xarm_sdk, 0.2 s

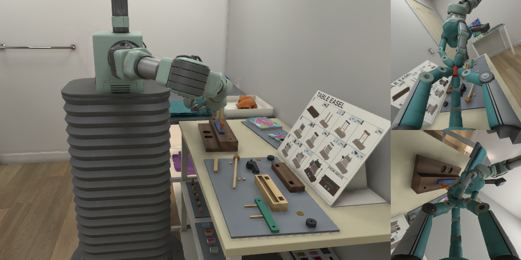R 374 -106 224, 13 85 -51, 7 50 86, 0, tips 0 -7 146, 7 4 146, -8 4 146. L 378 -74 207, 18 -98 11, -98 -19 -7, 8, tips 0 12 146, 12 -7 146, -8 -5 146. Base. Camera 98 -1361 571, 15 93 -33, 99 -16 2
right.set_servo_cartesian([373.8, -106.2, 223.6, 120.5, 0.1, 171.6])
right.set_gripper_position(2)
right.move_thumb(0.0, -7.0, 146.1)
right.move_index(7.4, 4.5, 145.7)
right.move_middle(-7.7, 4.5, 145.8)
left.set_servo_cartesian([377.8, -74.1, 206.9, -30.1, -82.5, 130.9])
left.set_gripper_position(48)
left.move_thumb(0.0, 12.2, 146.1)
left.move_index(11.9, -7.3, 146.3)
left.move_middle(-8.5, -5.2, 146.1)
base.move(0.0, 0.0, 0.0)

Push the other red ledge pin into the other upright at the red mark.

right.set_servo_cartesian([373.3, -106.1, 223.4, 120.6, 0.0, 171.6])
right.move_thumb(0.0, -8.0, 146.1)
right.move_index(7.4, 3.5, 145.7)
right.move_middle(-6.7, 4.5, 145.8)
left.set_servo_cartesian([377.9, -74.5, 207.3, -30.2, -82.5, 131.0])
left.set_gripper_position(0)
left.move_thumb(0.0, -2.9, 137.8)
left.move_index(-7.0, 3.9, 134.1)
left.move_middle(8.1, 5.0, 134.6)
